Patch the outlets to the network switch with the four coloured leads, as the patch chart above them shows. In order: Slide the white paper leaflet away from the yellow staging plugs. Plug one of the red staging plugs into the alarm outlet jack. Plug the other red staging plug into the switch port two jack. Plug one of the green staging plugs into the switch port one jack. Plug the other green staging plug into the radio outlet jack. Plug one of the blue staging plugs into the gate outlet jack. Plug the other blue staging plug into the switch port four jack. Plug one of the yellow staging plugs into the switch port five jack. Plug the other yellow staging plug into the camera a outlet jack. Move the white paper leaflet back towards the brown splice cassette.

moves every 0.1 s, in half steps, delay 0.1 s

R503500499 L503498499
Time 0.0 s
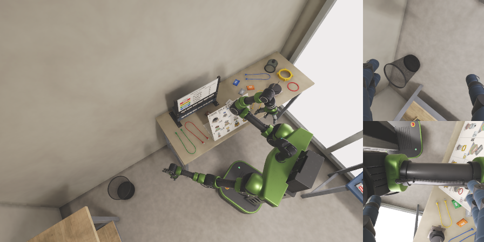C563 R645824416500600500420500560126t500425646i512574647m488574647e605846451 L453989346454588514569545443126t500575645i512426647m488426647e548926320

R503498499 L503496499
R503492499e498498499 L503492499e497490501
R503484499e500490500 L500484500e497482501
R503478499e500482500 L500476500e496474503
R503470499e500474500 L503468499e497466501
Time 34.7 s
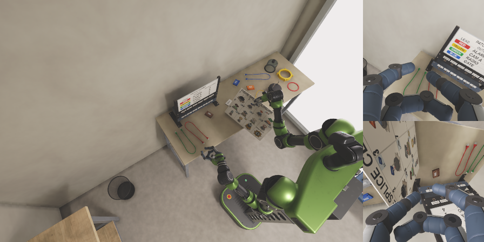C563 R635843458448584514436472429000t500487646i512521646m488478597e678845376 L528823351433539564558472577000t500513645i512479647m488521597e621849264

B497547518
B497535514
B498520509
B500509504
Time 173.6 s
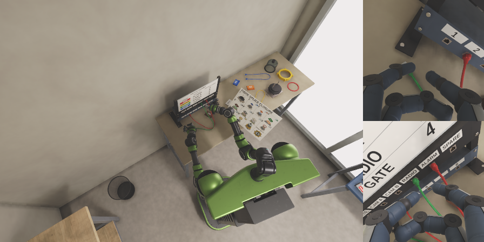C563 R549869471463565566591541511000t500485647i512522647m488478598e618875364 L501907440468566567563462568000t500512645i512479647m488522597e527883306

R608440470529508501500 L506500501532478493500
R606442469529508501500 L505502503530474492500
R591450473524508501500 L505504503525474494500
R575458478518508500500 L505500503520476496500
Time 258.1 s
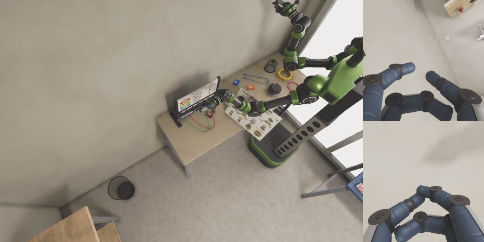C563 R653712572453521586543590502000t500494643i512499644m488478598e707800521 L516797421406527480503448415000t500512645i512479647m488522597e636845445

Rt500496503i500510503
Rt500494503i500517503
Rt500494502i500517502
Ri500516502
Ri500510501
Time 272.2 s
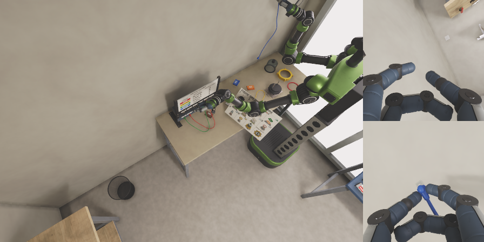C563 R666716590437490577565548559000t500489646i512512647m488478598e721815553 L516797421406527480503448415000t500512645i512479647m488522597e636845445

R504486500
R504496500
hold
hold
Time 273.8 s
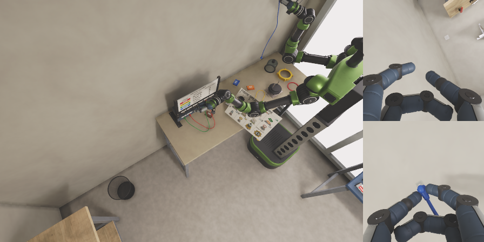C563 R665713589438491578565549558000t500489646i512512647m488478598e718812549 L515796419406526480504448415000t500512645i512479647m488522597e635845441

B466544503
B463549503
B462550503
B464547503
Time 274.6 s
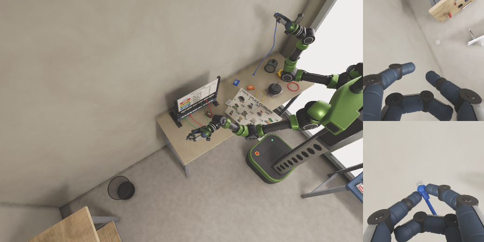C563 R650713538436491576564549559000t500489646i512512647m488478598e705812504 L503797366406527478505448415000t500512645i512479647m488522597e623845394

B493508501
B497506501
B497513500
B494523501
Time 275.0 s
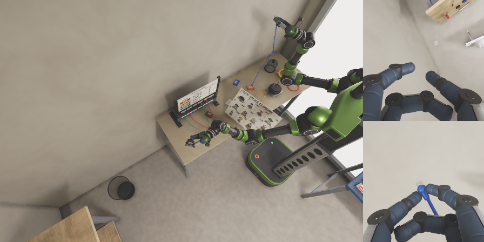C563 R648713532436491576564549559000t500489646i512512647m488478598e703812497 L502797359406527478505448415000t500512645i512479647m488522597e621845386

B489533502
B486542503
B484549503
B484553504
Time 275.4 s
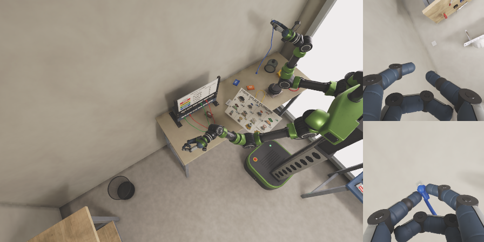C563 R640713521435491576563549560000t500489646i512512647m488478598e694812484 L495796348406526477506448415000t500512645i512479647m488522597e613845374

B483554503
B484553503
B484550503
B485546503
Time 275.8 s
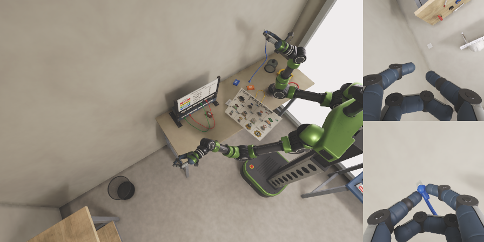C563 R624713498435491575563549561000t500489646i512512647m488478598e680812464 L481797324407527477507448415000t500512645i512479647m488522597e600845353

B487541503
B490533503
B493524502
B496514501
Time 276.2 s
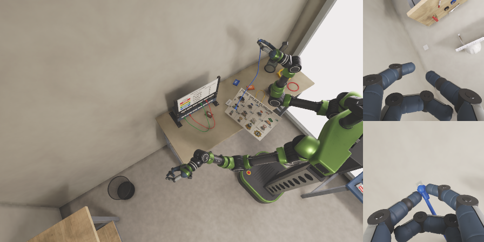C563 R613712481434491575562549561000t500489646i512512647m488478598e668812448 L471797305407527476507448415000t500512645i512479647m488522597e590845336

B498506500
B500507500
B502517501
B503529502
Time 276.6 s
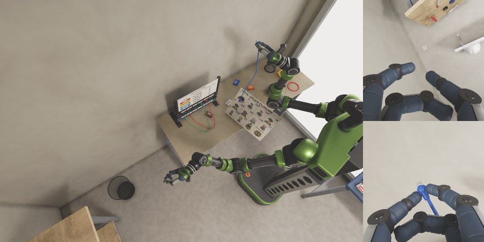C563 R611713479434491575562549561000t500489646i512512647m488478598e666812445 L469796303407526475508448415000t500512645i512479647m488522597e587845332

B504538503
B504546503
B505551504
B505553504
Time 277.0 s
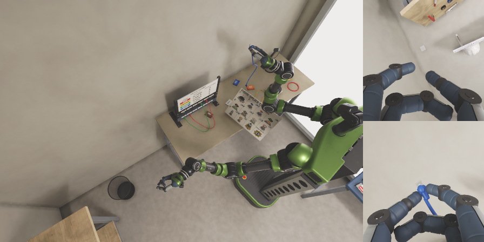C563 R596713469433491574562549562000t500489646i512512647m488478598e652812435 L456797291407527475508448415000t500512645i512479647m488522597e574845322

B505552503
B505550503
B505546503
B504541503
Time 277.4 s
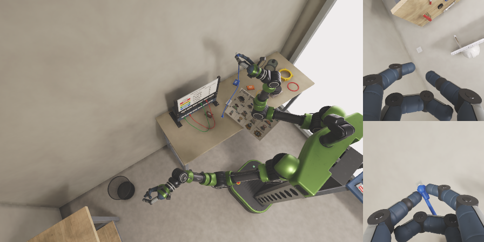C563 R576713454433491573561549562000t500489646i512512647m488478598e632812421 L438797275407527474509448415000t500512645i512479647m488522597e556845308

B503533503
B502524502
B502513501
B502506500
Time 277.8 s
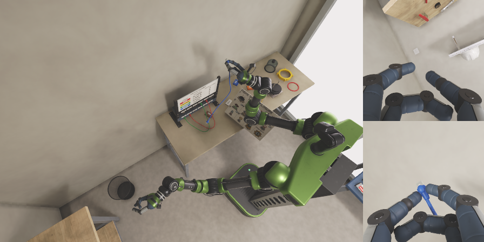C563 R563713445432491573561548563000t500489646i512512647m488478598e619812412 L426798265408527473510448415000t500512645i512479647m488522597e544845298

B507510501
B515522502
B523534502
B528543503
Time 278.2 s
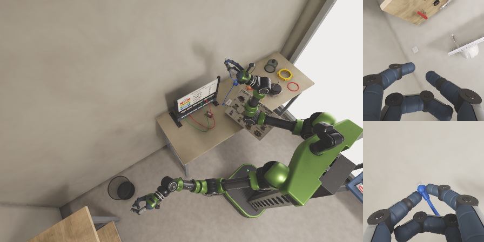C563 R562712445432491573560549563000t500489646i512512647m488478598e613812411 L424795264407526473510448415000t500512645i512479647m488522597e537845296

B531549504
B532550504
B531546504
B526538503
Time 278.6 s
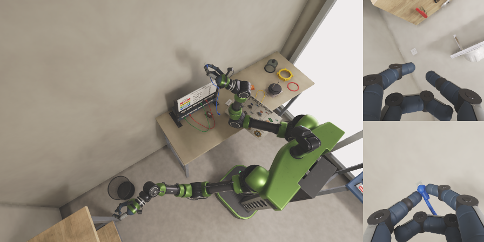C563 R529713438431491572560548564000t500489646i512512647m488478598e588812406 L395798256408527472511448415000t500512645i512479647m488522597e514845291

B519529502
B511517501
hold
hold
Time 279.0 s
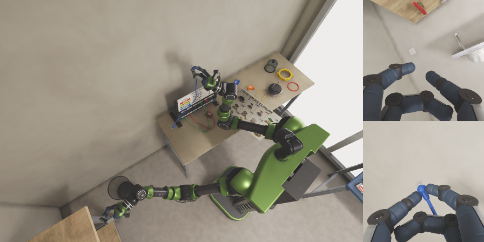C563 R514713436431491571560549564000t500489646i512512647m488478598e572812404 L381797253408527471511448415000t500512645i512479647m488522597e499845288

hold
hold
hold
hold
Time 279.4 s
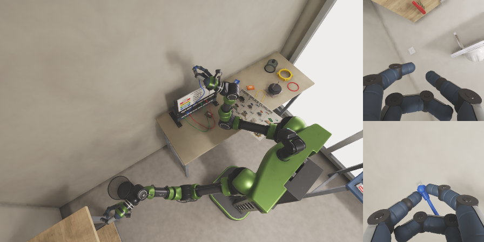C563 R517712436431491571559549564000t500489646i512512647m488478598e572812404 L383796253408526471512448415000t500512645i512479647m488522597e499845288

hold
hold
hold
hold
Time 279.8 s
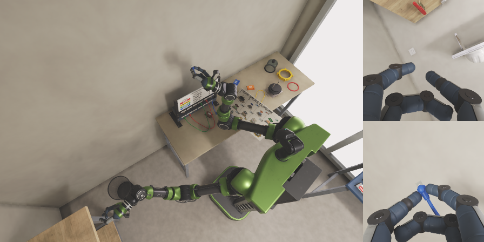C563 R514713435430491571559549564000t500489646i512512647m488478598e572812404 L381797252408527471511448415000t500512645i512479647m488522597e498845288

hold
hold
hold
hold
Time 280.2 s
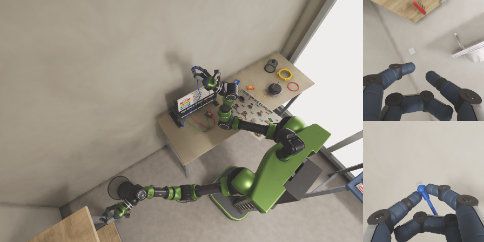C563 R515713436430491571559549564000t500489646i512512647m488478598e572812404 L382797253408527471512448415000t500512645i512479647m488522597e499845288

hold
R504508500496502500500 L514500509502502501500
R497522501492502498500 L522506519504502502500
R486546502487506496500 L537516538507506503500
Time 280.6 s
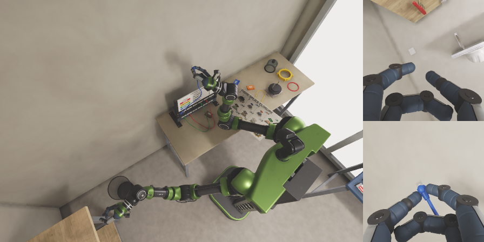C563 R515713436431491572560549564000t500489646i512512647m488478598e572812404 L382797253408527471511448415000t500512645i512479647m488522597e499845288

R476566504479508492500 L549524555512508503500
R469588505473512491500 L563536573516512503500
R464600505468516489500 L572540581518514504500
R460610505467518486500 L577542588519516502500
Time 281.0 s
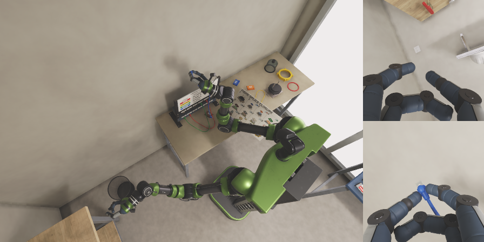C563 R510724436434502575564553555000t500489646i512512647m488478598e572817400 L389801262406526477508454412000t500512645i512479647m488522597e504853292

R460610505468520484500 L579542589520516501500
R460612505469522485500 L578542591519518498500
R459612507472522484500 L579544589519518498500
R457612506473524482500 L577544588518518495500
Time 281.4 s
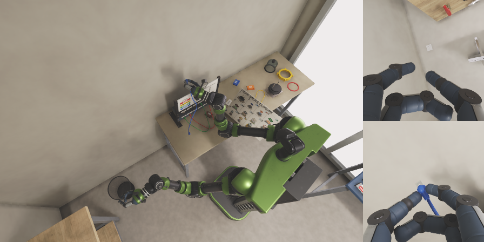C563 R504742437443521579573556538000t500489646i512512647m488478598e572824392 L401808276404527488501463407000t500512645i512479647m488522597e515863297

R457612506476526482500 L577544588519520493500
R457612506476528480500 L577542588518520491500
R457612506479526479500 L577542588516522490500
R462602506484526479500 L577542588514522489500
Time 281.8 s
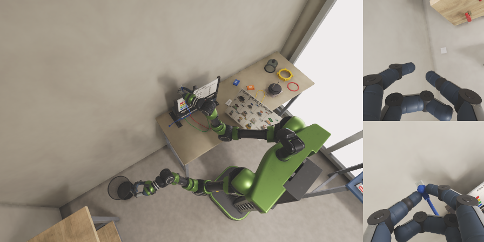C563 R495766439461542582584552514000t500489646i512512647m488478598e572827387 L416818294405531504488476404000t500512645i512479647m488522597e527870301

R467588504487522480500 L576542590515524487500
R477564502492518485500 L576542590513524486500
R486542502496512489500 L577542588514524485500
R496522500498506495500 L577542588512526484500
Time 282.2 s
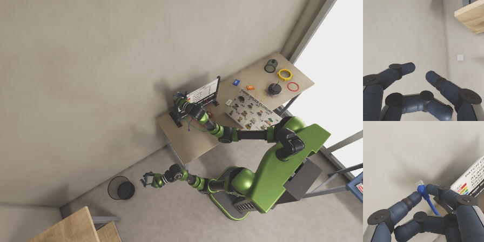C563 R488782440478553582591541498000t500489646i512512647m488478598e571827383 L429826311409537520473486405000t500512645i512479647m488522597e537876303

L575542588511526483500
L575544588509526482500
L575544589510528480500
L575542589508528479500
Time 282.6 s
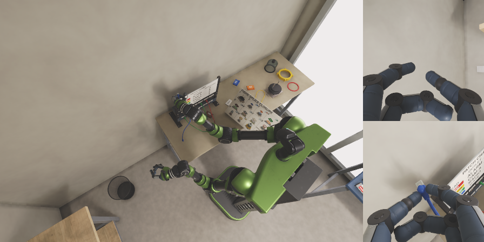C563 R487785440482554582592539495000t500489646i512512647m488478598e571827383 L441833325416542534460494409000t500512645i512479647m488522597e546879304

L575542589506528478500
L575542589504528478500
L576544590505530476500
L575542589503530475500
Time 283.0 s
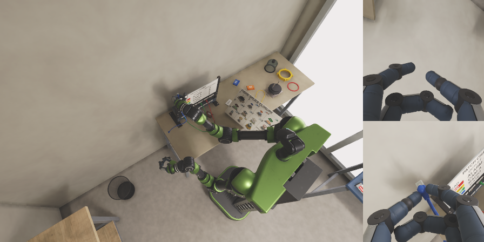C563 R487786440482554582592539495000t500489646i512512647m488478598e571827383 L456842344431552551443506418000t500512645i512479647m488522597e552880305

L575542589501530474500
L575542589499530475500
L575542589497530474500
L575542589495530473500
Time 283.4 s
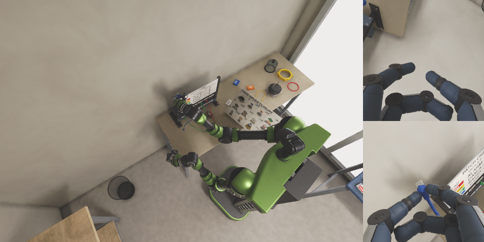C563 R487785440482554582592539495000t500489646i512512647m488478598e571827383 L469851360450560562431516429000t500512645i512479647m488522597e554881307

L573542588495530473500
L566538583494528475500
L560534573495524478500
L545524555495518482500
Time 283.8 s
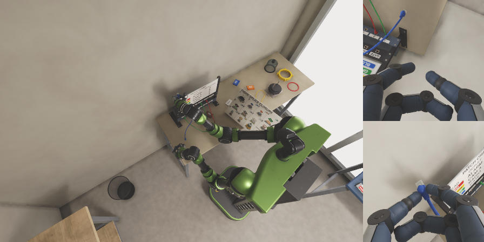C563 R487785440482554582592539495000t500489646i512512647m488478598e571827383 L482859376472568567423526442000t500512645i512479647m488522597e555880311

L532516535497512488500
L518506518499508493500
L510502507
hold
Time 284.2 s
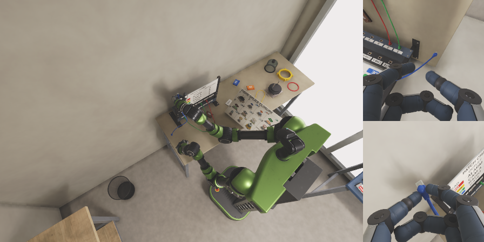C563 R487786440482554582592539495000t500489646i512512647m488478598e571827383 L488863384484572568421532448000t500512645i512479647m488522597e554879314

hold
hold
hold
L502498501
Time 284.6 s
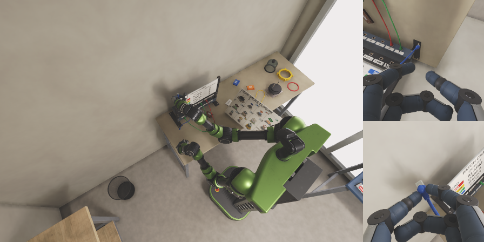C563 R487785440482554582592539495000t500489646i512512647m488478598e571827383 L489863384485572568421532449000t500512645i512479647m488522597e554879314

hold
hold
hold
hold
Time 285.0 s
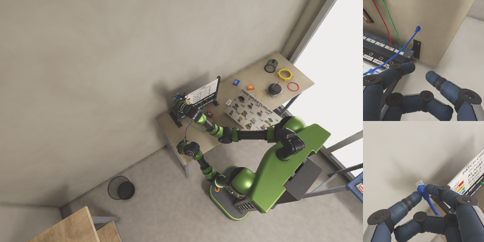C563 R487785440482554582592539495000t500489646i512512647m488478598e571827383 L488863385485572568421532449000t500512645i512479647m488522597e554879314

hold
hold
hold
hold
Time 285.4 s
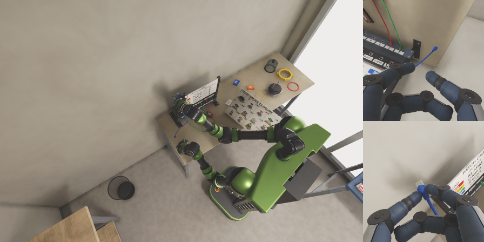C563 R487785440482554582592539495000t500489646i512512647m488478598e571827383 L488863385485572568421532449000t500512645i512479647m488522597e554879314

hold
hold
hold
hold
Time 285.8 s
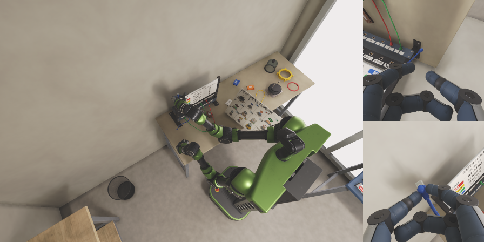C563 R487785440482554582592539495000t500489646i512512647m488478598e571827383 L488863385485572568421532449000t500512645i512479647m488522597e554879314

hold
hold
hold
hold
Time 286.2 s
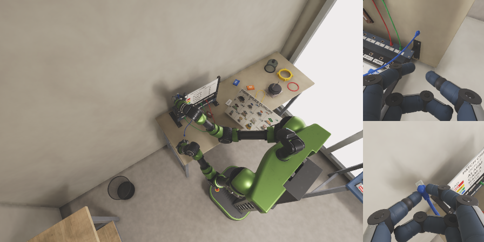C563 R487785440482554582592539495000t500489646i512512647m488478598e571827383 L488863385485572568421532449000t500512645i512479647m488522597e554879314

hold
hold
hold
hold
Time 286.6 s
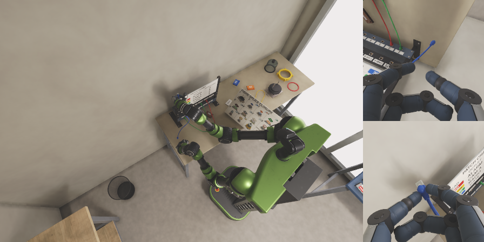C563 R487785440482554582592539495000t500489646i512512647m488478598e571827383 L488863385485572568421532449000t500512645i512479647m488522597e554879314

hold
hold
hold
hold
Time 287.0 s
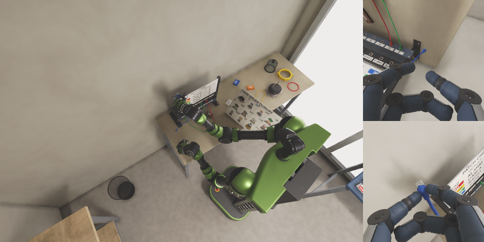C563 R487785440482554582592539495000t500489646i512512647m488478598e571827383 L488863385485572568421532449000t500512645i512479647m488522597e554879314

L499506506499502502500
L495514515500504504500
L491528529501508507500
L486540542502510510500
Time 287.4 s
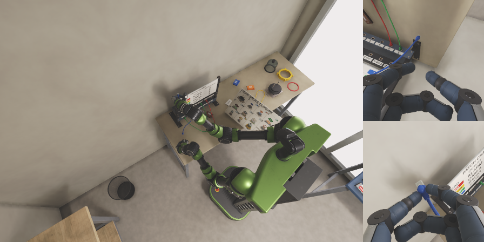C563 R487785440482554582592539495000t500489646i512512647m488478598e571827383 L488863385485572568420532449000t500512645i512479647m488522597e554879314

L482550551501514512500
L480554555502514514500
L480554555502514514500
L480554555505514513500
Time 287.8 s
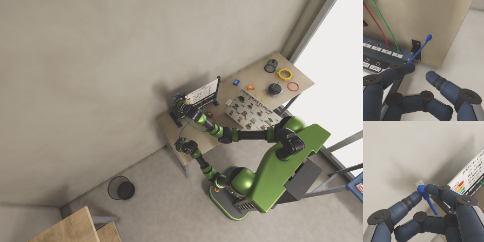C563 R487785440482554582592539495000t500489646i512512647m488478598e571827383 L484872394486570570414526456000t500512645i512479647m488522597e555880313

L480554555505514513500
L481556558506514512500
L483554558506514512500
L483554558507514512500
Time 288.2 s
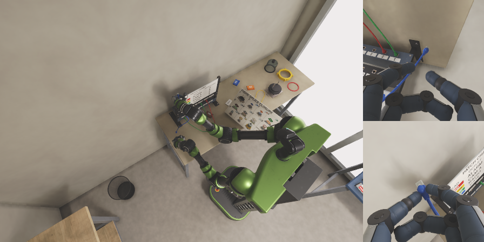C563 R487785440482554582592539495000t500489646i512512647m488478598e571827383 L480882404487568572409521464000t500512645i512479647m488522597e556880314

L486552557507514512500
L487548554507512512500
L493536543505510509500
L497524530504508506500
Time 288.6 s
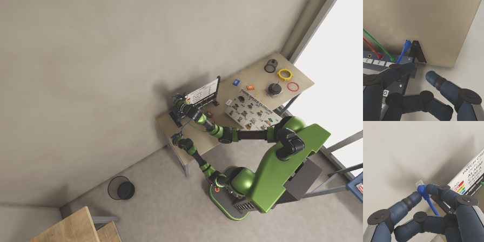C563 R487785440482554582592539495000t500489646i512512647m488478598e571827383 L477892415489564576405515473000t500512645i512479647m488522597e555879315

L501512516
R504498500
hold
hold
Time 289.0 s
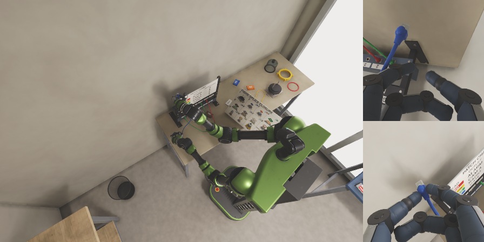C563 R487785440482554582592539495000t500489646i512512647m488478598e571827383 L476895419490563577404513477000t500512645i512479647m488522597e554879317

hold
hold
hold
hold
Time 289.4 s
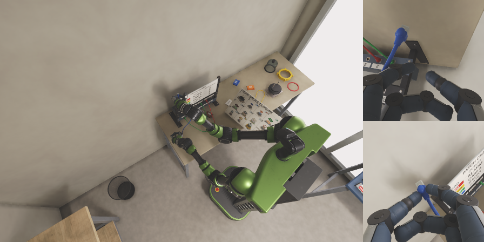C563 R487786440482554582592539495000t500489646i512512647m488478598e571827383 L476895419490563577404513477000t500512645i512479647m488522597e554879317

hold
hold
L511498492498496499500
L521498484497492496500
